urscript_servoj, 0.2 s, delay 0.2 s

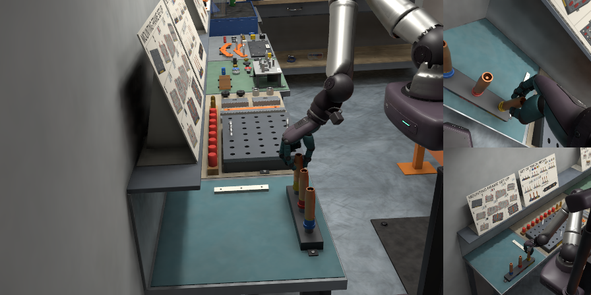R joints 61 61 47 139 28 -45 -67, 384 -48 122, -5 -2 -100, 100 -7 -5, 16, tips 14 29 124, 23 60 125, 5 61 124, -10 43 56, -22 42 51. Torso joints 876. Base. Camera 651 1075 753, -5 -89 -45, -100 8 -6
servoj([1.0674, 1.0570, 0.8260, 2.4267, 0.4916, -0.7803, -1.1692])
rq_move(212)
set_thumb([0.014, 0.029, 0.124])
set_index([0.023, 0.060, 0.125])
set_middle([0.005, 0.061, 0.124])
set_ring([-0.010, 0.043, 0.056])
set_little([-0.022, 0.042, 0.051])
set_torso([0.876])
set_base([0.000, 0.000, 0.0000])

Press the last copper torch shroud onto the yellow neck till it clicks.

servoj([1.0766, 1.0472, 0.8396, 2.4316, 0.5139, -0.7747, -1.1829])
rq_move(250)
set_thumb([0.019, 0.060, 0.112])
set_index([0.021, 0.045, 0.120])
set_middle([0.005, 0.047, 0.118])
set_little([-0.021, 0.041, 0.051])
set_torso([0.877])
set_base([0.000, 0.000, -0.0003])
